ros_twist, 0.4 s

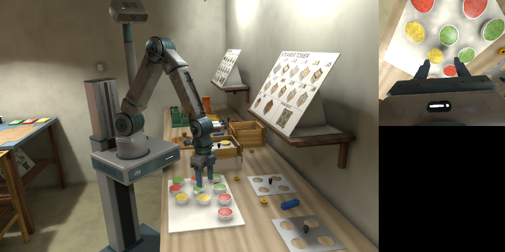R 475 38 96, 2 0 -100, -3 100 0, 61. Base. Camera 1078 -683 615, -65 70 -29, 74 67 -6

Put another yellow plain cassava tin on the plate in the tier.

twist: {linear: {x: 0.011, y: -0.041, z: -0.046}, angular: {x: 0.02, y: 0.03, z: 0.01}}
gripper: {position: 0.061}
cmd_vel: {linear: {x: 0.000, y: 0.000}, angular: {z: 0.000}}
